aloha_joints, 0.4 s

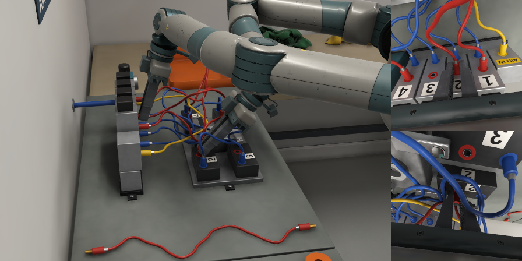R joints 94 29 -111 131 -141 81 -77, 595 -76 912, 65 9 -75, -15 99 -1, 13. L joints 97 -8 -94 55 81 -84 72, 756 -124 993, 31 5 -95, -14 99 0, 13. Torso joints 677. Base. Camera 628 1043 1583, -1 -88 -48, -100 1 0
[1.685, -0.138, -1.638, 0.956, 1.409, -1.465, 1.250, 0.10, 1.646, 0.503, -1.931, 2.279, -2.464, 1.409, -1.341, 0.10, 0.677, 0.000, 0.000, 0.000]

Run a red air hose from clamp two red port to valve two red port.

[1.683, -0.138, -1.639, 0.957, 1.409, -1.465, 1.251, 0.18, 1.648, 0.509, -1.931, 2.278, -2.462, 1.403, -1.346, 0.22, 0.678, 0.000, 0.000, 0.000]
